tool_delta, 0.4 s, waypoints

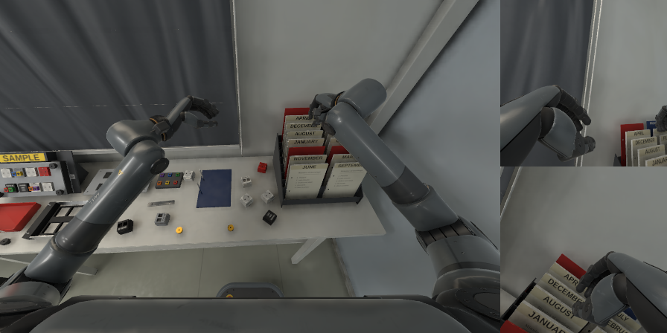R 232 355 513, -2 96 27, -4 -27 96, 16, tips 17 31 124, 25 63 125, 6 63 125, -14 63 121. L -112 295 437, 78 53 33, 7 46 -89, 19, tips 16 -29 124, 25 -65 125, 6 -64 124, -14 -65 121. Base. Head 0 50. Camera 721, 0 77 64, 100 0 0

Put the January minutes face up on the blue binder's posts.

R500500500501499499499t500499499i500499500m500500500r500501500 L455571538470526434501t500501500i500500500m500501500r500500500 B500500500
